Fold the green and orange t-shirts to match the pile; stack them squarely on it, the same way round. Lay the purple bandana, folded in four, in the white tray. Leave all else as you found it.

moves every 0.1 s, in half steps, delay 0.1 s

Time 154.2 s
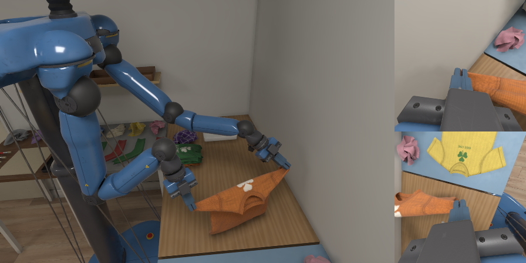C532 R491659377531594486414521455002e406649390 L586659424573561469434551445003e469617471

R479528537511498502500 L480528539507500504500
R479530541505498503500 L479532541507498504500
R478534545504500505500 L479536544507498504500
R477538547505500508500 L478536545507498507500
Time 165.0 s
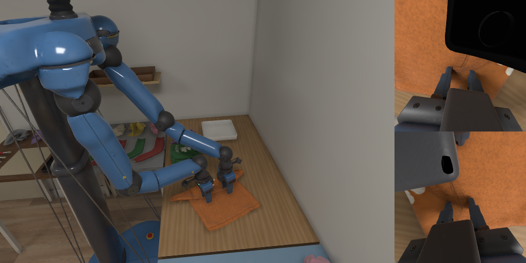C532 R504724444512599503544497410032e432649398 L531724458508600500456503590036e457631479

R498500503498500499496 L498500503500500500490
R498500503 L498500503500500500496
R498500503500500500497 L498500503500500500497
R497502505 L498500503
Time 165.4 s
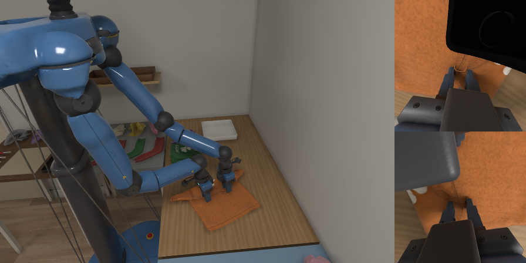C532 R504724445512599502544496410025e432649398 L530724459508600501456503590028e456632480

R497502505500500500496 L500500504500500500491
R498500503 L500500504
R498500503500500500496 L498500503500500500490
R498500503 L498500503500500500497
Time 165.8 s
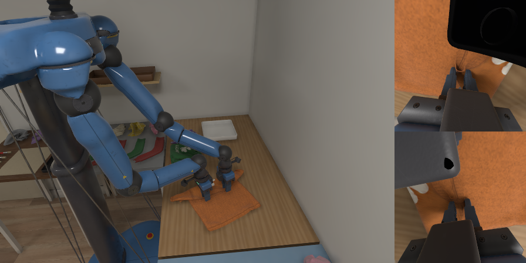C532 R503724446512599502544496410017e432649399 L530724459508600501456503590018e456632480

R498500503500500500496 L498500503500500500495
R498500503 L498500503
R500502504500500500493 L498500503500500500493
R500502504500500500493 L498500503500500500493
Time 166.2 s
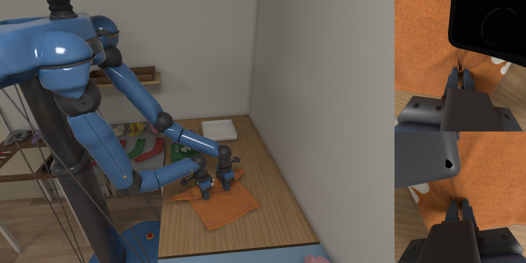C532 R503724446513599502544496410007e432649399 L530724460508600501456503590007e455633481

R497500505 L497502505
R496500507 L496502507500500500495
R497502505500500500495 L496500507
R498502503
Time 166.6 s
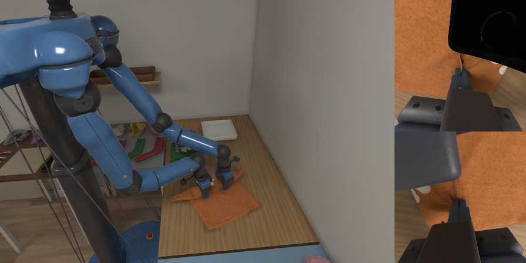C532 R502724448513599502544496410002e432649399 L529724461508600500456503590002e454634481

L499502502
hold
hold
R499496502 L499494502
R498488503501500498500 L498486503
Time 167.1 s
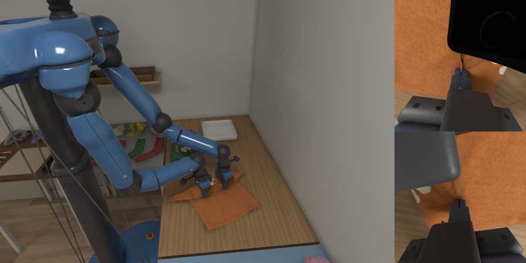C532 R502724448513599502544496410002e432649399 L529724461508600500456503590002e454634482

R497484505 L500482504
R497482505502500497500 L500482504
R498484503502500497500 L498482503
R498484503502500497500 L497484505
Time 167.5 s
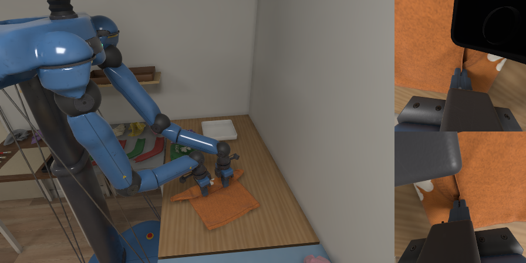C532 R502721449515599503544496410002e431649398 L529720462508600500456503590002e451636482

R498482503 L498484503
R498484503501500498500 L500484504
R498490503501500498500 L499490502
L499496502
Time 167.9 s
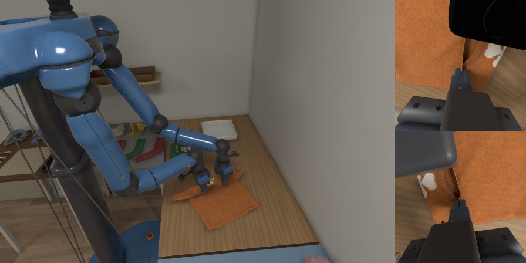C532 R501717450517599504543497410002e429650397 L528717463508600501455503589002e449637483

hold
L500500500
hold
R499498502 L500498500
R496488507503500499500 L496488507498500499500
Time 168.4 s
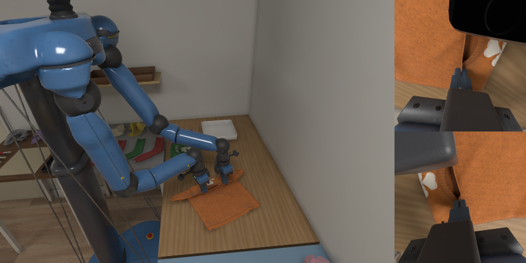C532 R501717450517598505543497410002e429650397 L528717463508600501456503590002e449637483

R493478515504500498500 L493478515497500501500
R491476518504500498500 L491474518
R490478520506500499500 L490476520497500501500
R489480521 L489482521496500502500
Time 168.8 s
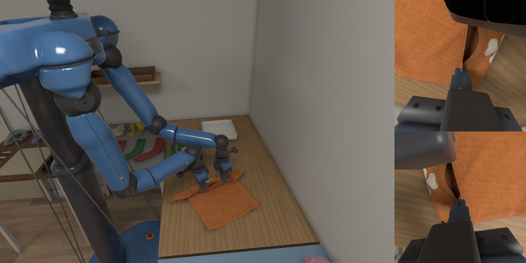C532 R500712453518598507543499410002e428650397 L527712466508600499456504589002e445640486

R489484521503498499500 L491484522
R491488522506498499500 L489488521497500501500
R488492523506500499500 L488492523497502501500
R487496525506500499500 L486498526497502501500
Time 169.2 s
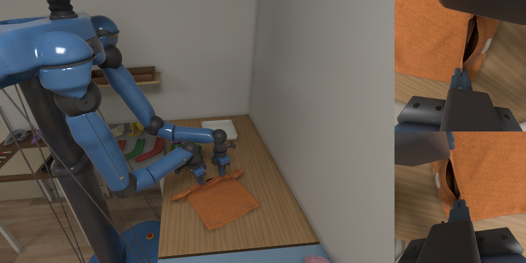C532 R498709457519598510544501410002e428650397 L525709471507600497455506589002e442641488

R487500527506500499500 L487500527497500501500
R485502531506500499500 L486502529498500503500
R485502531506500499500 L485502531498500503500
R484504533506498499500 L484504533
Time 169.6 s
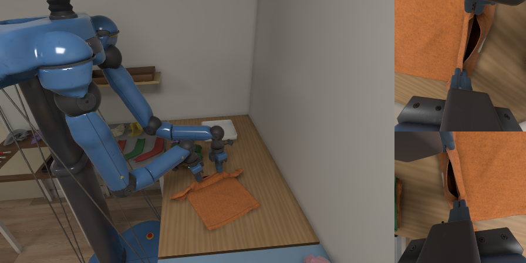C532 R495709463520597514544504410002e427650398 L521709477506600495456507590002e439643491

R484504533506498499500 L484504533499500502500
R484504530507500500500 L485504531499500502500
R485504528507500500500 L486504529497500501500
R486508529 L485508528499500502500
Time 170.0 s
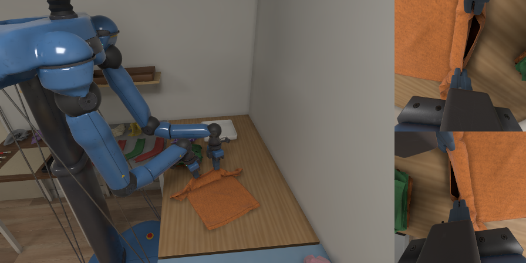C532 R491710471521596519544508411002e427650399 L518710485505600493456508589002e435645494

R487512527504500500500 L486514526502500501500
R487518527 L487520527
R486524529503500502500 L486526529502500501500
R485526528 L486528529
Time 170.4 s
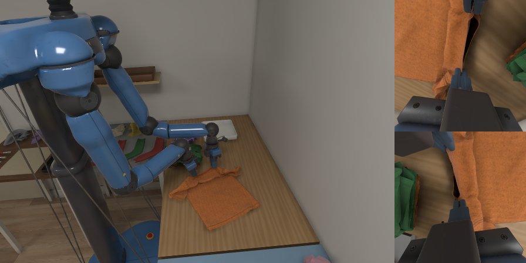C532 R488714477520596521545510411002e428649402 L515714491504600493456508589002e433646496

R486526526502498501500 L486528526502500501500
R489524524503498502500 L488528523
R490524520 L490526520503500499500
R491518514503500502500 L494518513503500499500
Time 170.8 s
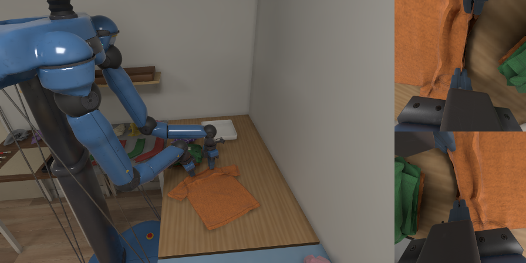C532 R485719483519595523545512412002e429649404 L512719496503600494456507589002e432646497

R495512508 L496512510502500501500
R498506503
hold
L500500500
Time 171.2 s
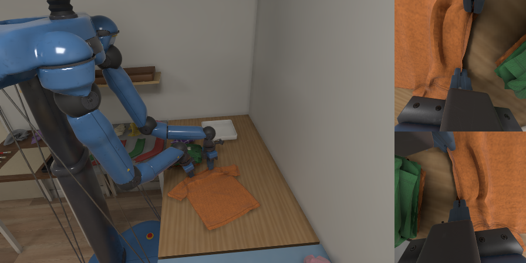C532 R484722485518595524545514412002e430648406 L511722498503600495456505589002e431646497

hold
R499500502 L499500502
R499500509 L499500509
R498500515 L499502513
R498502515 L498502515
R498502515 L499500513
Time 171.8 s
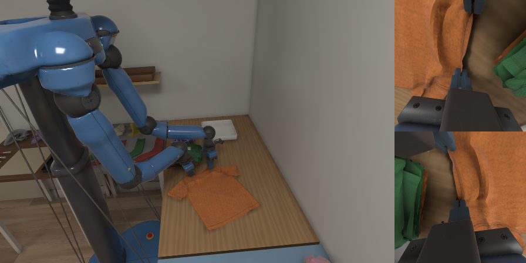C532 R484722486518595524545513412002e431648407 L511722500503600495456505589002e431646498

R498500511 L500500512
R498500506500500500510 L500502507502500501510
R501502503500500500506 L501502503503500502505
R499502502502500501509 L500500500503500502508
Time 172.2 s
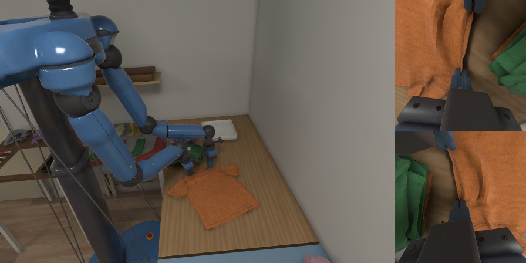C532 R483722489519595524545513412002e431648409 L511723502502600496456505590002e432646498

L500500500506500502500
R500500500500500500509 L500502500506500502511
L500500500505500503500
R500500500 L500500500505500503500
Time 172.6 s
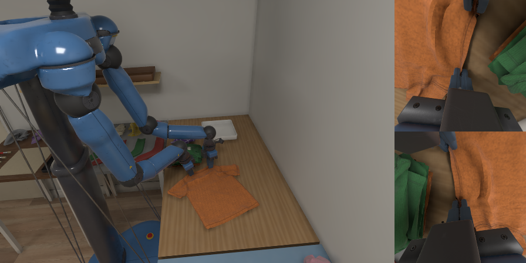C532 R483722489518595524545514412016e431648409 L511723502501600500456500590013e433646498

R498500503502500501500 L498500503505500503500
R497500508 L496500507503500502500
R496500514501500503500 L495500511503500502500
R493500519501498503500 L493502515504500500500
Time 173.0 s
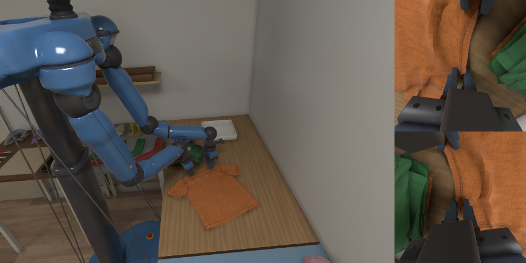C532 R483722490518595525545515412016e432647410 L510723503499600503456496590016e433645497

R490500520501498503500 L495502516504500500500
R491500518502500504500 L495500516505500503500
R491500514 L494500513505500503500
R492500509501500503504 L496500510503500502504
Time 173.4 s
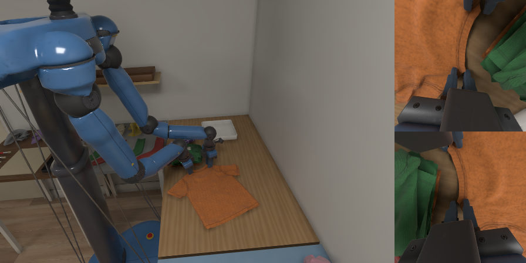C532 R481723494515595526545517412016e433646412 L509723507497600507456493589016e433645498

R493494503 L500494504
R495486497500500500507 L504484500500500500507
R496476491500500500500 L506474499
R495466485500500500503 L507464500500500500503
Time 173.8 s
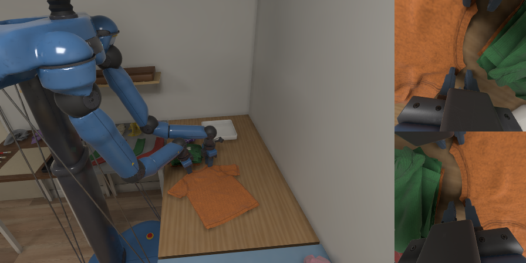C532 R480720494514596526545517412023e432647411 L509721508496600508456491589023e433645498

R495460482 L512456500
R497460482 L513456499
R499476487 L508472498
hold
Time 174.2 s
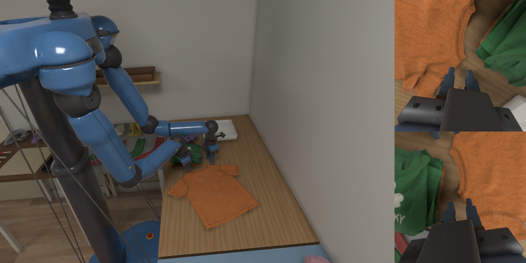C532 R479713491514595526545517412026e430648407 L511713508497600508456492589026e434645498

R500500500
hold
R502498494500498500500 L500498500500498500503
R509494468497488498500 L500490496501488498500
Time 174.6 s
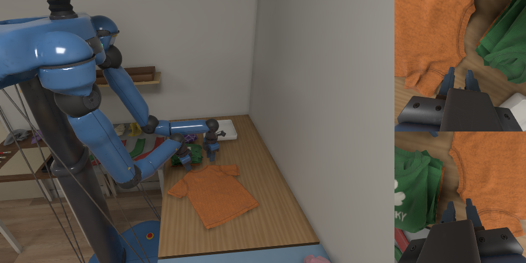C532 R479712491514596526545517412026e430648407 L512712508496600508456491589026e434645498

R519488441492478497503 L498482492500478496506
R520486430492472497500 L495482490500474493500
R520486430492472497505 L496482488500474493500
R522488431490474496500 L494486487499474494500
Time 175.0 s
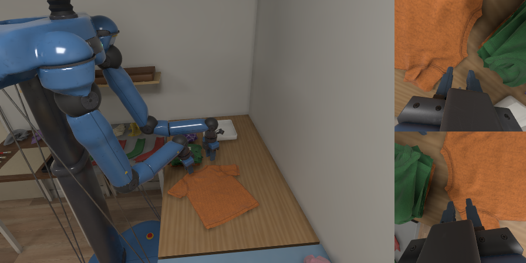C532 R482710480512596524558513419026e428649401 L511709506499600508444493582032e432646497

R521490433492472495500 L492492486499472494500
R520492435492472495500 L490496486498468496500
R519492436490474496500 L489498484499464497503
R518494438490474496500 L487500480499462497500
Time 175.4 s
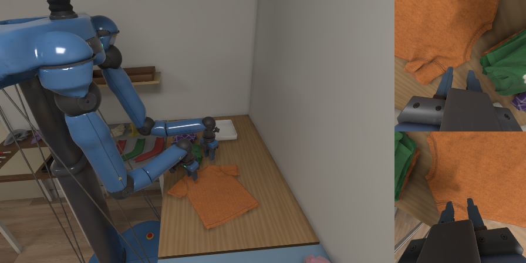C532 R488707463510597520575505435031e425650394 L509707503501600506424497565032e429647496

R520494439490472496504 L485500479499462497500
R519494441490472496500 L481500478499462497500
R516496444490472496505 L479500477499464497500
R515498446492474495500 L477502476499464497500
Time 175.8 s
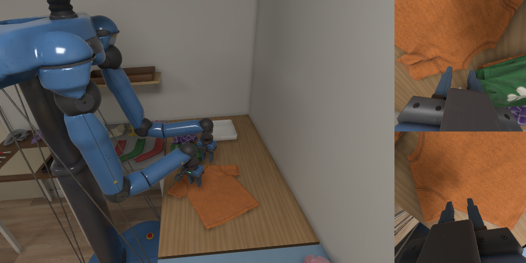C532 R492706449509598516588500452031e423650392 L506707498501600507408499540035e424648495

R516498449492474495500 L474502474499462497500
R513500449492474497500 L470502472497462498500
R514500452494474498500 L469500471497462498500
R514502455494474498500 L468502468499462497500
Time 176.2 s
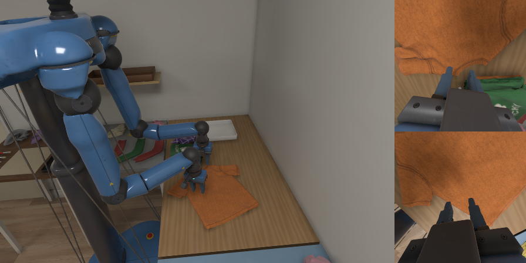C532 R495706438509599512596495471036e421650390 L500707492502600506401501512035e418649495

R513504454494474498500 L464504468499462497500
R513504454496474500500 L462504467499462497500
R513504456496474500500 L461504464498462499503
R512506458494476498500 L458506462498462499500
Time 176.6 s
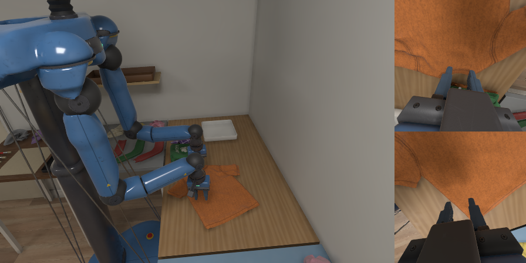C532 R498707428507599510599494491036e421650390 L492708484502600506402503483035e411650494

R512508458494476498500 L456506461499464497500
R512510458494474498500 L455508459499464497500
R511510460494474498500 L453508458498462496500
R510512461494474498500 L450508456498462496500
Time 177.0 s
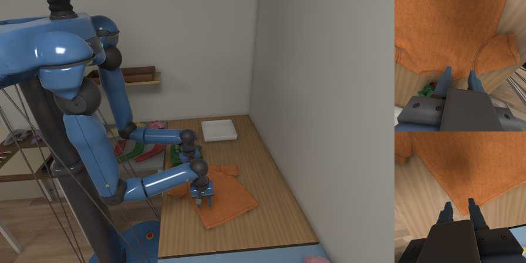C532 R501709418506600507599493511036e421650390 L482710475503600506411505456038e403650496

R509512463494474498500 L448510455498462499500
R508514465496476500500 L446512454498462499500
R510516466496476500500 L446512451498462496500
R510516469495474497500 L442514449498462496500
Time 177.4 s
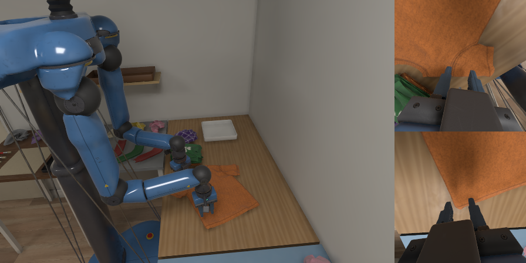C532 R503711411506600505596493528036e422650390 L472712466503600506425506434038e399650498

R507516471495476497500 L444514453498464499500
R502510482497486501500 L464508470498478499500
R500502496 L489502491
L500500500499498502500
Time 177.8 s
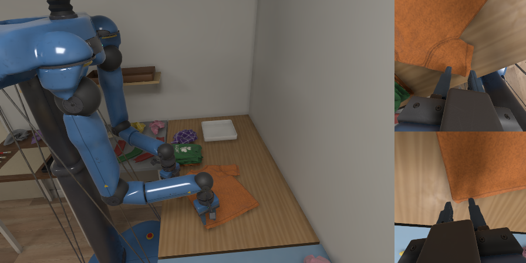C532 R505715405506600503590493544036e423650390 L461714457504600506443507418038e396650502

hold
hold
hold
R497512501 L500512496
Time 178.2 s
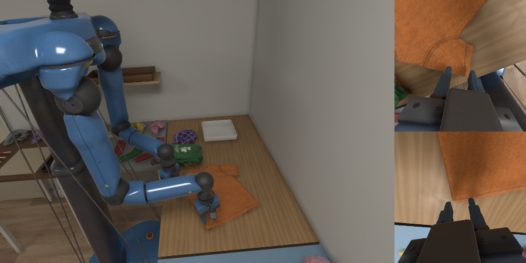C532 R505714406506600503590493544036e423650390 L461714457503600506444507418038e396650502

R494524501498500499503 L501524491
R496528502 L500528493
R496526502500500500504 L502526494500500500503
R497522501 L500522496
